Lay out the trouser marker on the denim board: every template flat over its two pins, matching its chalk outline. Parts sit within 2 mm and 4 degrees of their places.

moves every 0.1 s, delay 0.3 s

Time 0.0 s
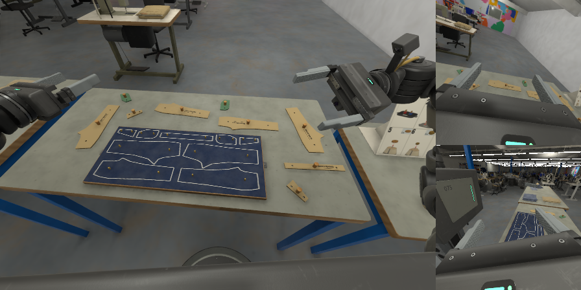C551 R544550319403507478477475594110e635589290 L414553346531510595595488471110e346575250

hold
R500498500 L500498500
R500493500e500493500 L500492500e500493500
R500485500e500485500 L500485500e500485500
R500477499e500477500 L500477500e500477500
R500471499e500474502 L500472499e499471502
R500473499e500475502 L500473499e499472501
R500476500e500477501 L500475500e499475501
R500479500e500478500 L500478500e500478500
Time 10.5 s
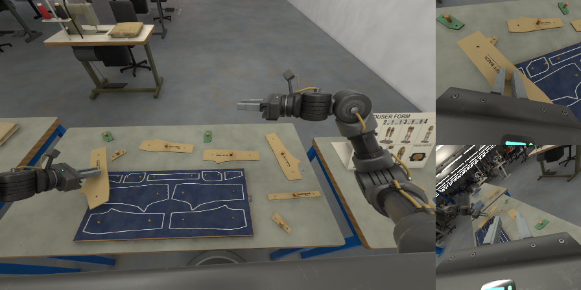C551 R516591365411528537545534582031e610606301 L384644331533570563589500453014e342563236

R490543515488517493500 L522500490500485500500
R491543513489518493500 L522500491500485500500
R493543510490518493500 L520500491500485500500
R494542508491518492500 L519500491500484500500
R496540505492518491500e476513498 L518500491500483500500
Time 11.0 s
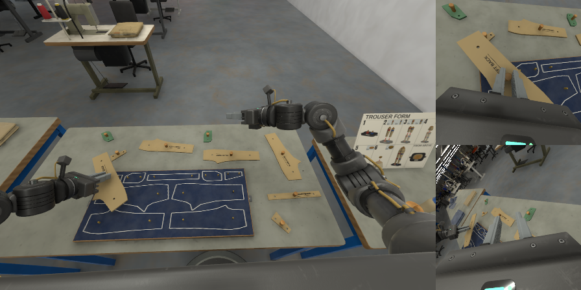C551 R511611374428546553570542558031e600611302 L395644327518570569597499476014e342568236

R497541503492518491500e475514497 L518500492500482500500
R499538500493518491500e476514495 L516499492500482500500
R501536499495518491500 L515499493500483500500e516542503
R501528497497515492500 L513499494500486500500e520547494
R502522496498512493500 L512500495500488500500e525554486
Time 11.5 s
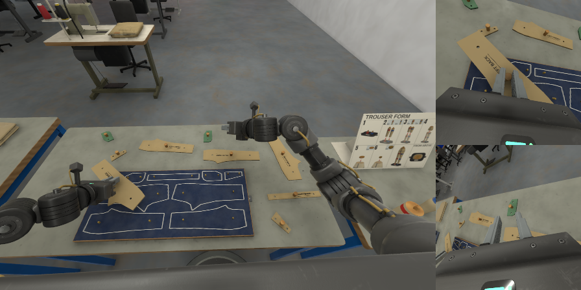C551 R509631376453562563588537529031e589617301 L404644323498570572600499504014e346581239

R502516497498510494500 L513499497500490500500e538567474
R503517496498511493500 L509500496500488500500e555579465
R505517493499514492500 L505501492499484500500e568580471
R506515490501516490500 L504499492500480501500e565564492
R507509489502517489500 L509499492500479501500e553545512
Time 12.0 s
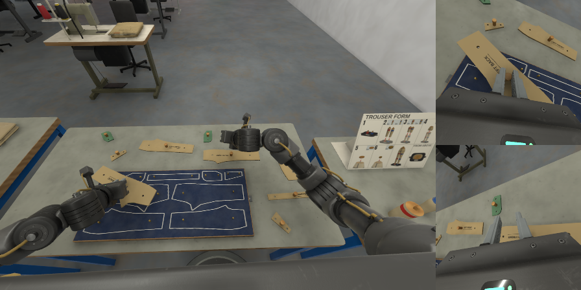C551 R510642375475570568596527507031e583621299 L410644321483570569597499524014e361609231

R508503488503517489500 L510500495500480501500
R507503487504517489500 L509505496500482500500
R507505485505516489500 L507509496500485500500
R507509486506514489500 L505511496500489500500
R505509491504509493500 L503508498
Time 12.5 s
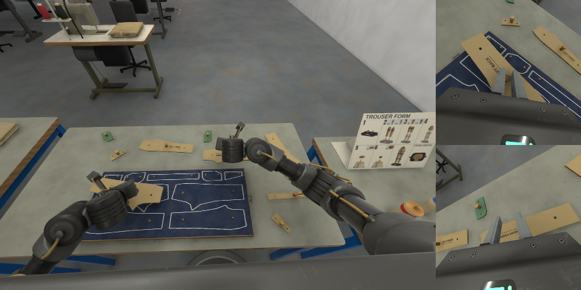C551 R513646369507569572598510481031e580617304 L413644317461570560584500554000e385630233

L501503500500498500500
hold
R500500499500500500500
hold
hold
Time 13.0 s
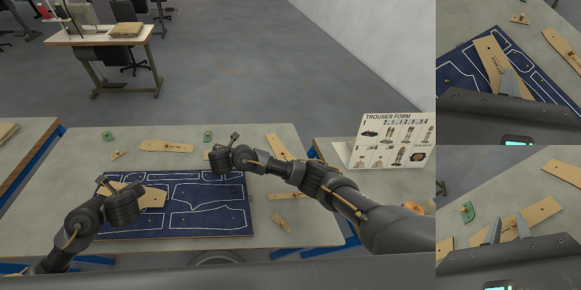C551 R515649366524563574595502468031e576614308 L414647316455570556578499563000e389632236

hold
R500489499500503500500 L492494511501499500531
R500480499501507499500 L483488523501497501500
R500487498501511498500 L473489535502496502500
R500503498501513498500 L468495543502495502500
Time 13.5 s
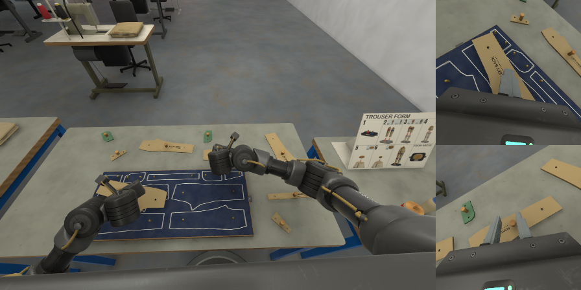C551 R515648365525562574594502467031e576614307 L413647317455570556578499563000e388632237

R500514498501513498500 L464499548502495502500
R500516498502511498500 L465499548502494502500
R500515498501508499500 L465499547502494502500
R501512498501505499500 L466498547502495502500
R500507499500503500500 L465499547502495503500
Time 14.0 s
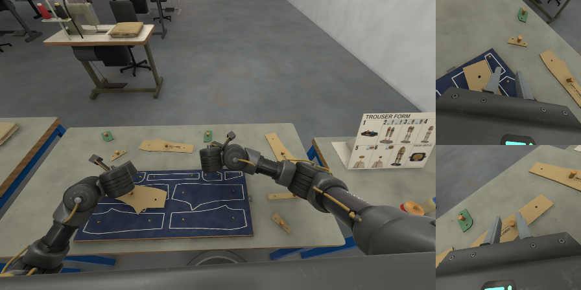C551 R515649364540560569586500450031e567615308 L398644337449567554572500569031e385628250

L466499547503495503500
L465499547503495502500
R501500500 L465499547502495502500
L465499547502495502500
L465500547502495502500
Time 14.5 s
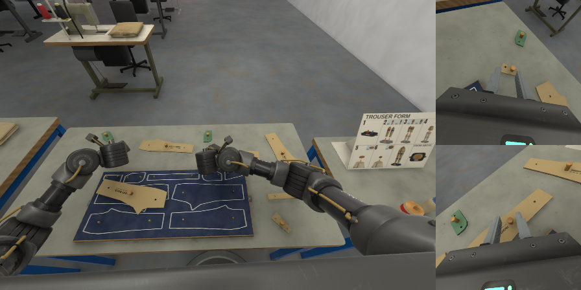C551 R515652364544559567584500445031e565615308 L381644360441562551565500576031e375612270

L465505547502494502500
L467511546502495502500
L471515541502496502500
L475515534501497502500
L483514524501498501500
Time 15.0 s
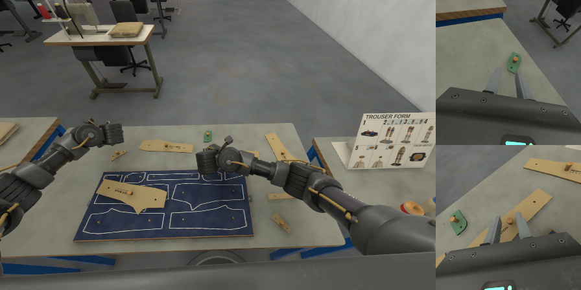C551 R515652364544560567584500445031e565615308 L364646383434559547558500582031e374594289

L489511516501499501500
L496507507
hold
L501501500
hold
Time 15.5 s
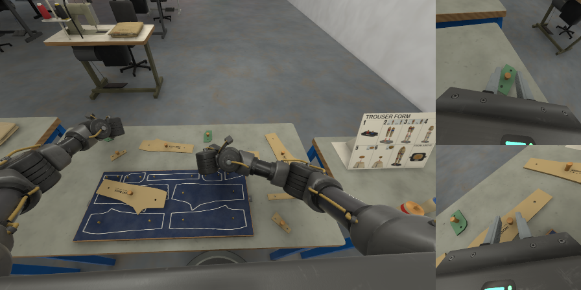C551 R515652364544560567584500445031e565615308 L355651394431557545554500584031e383591299

hold
R502507503 L498508502
R504514506 L495515504
R505517507 L494517505
R504514507 L495514505
R503510504 L496509503
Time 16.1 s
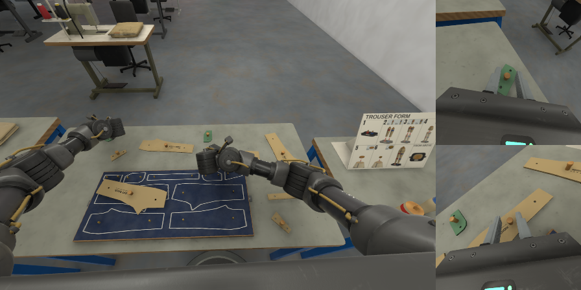C551 R516654365544559567584500445031e565615308 L354654395431557545555500584031e385592300

R502506502 L498506501
hold
hold
hold
R500500500500499500469 L500500500500499500469
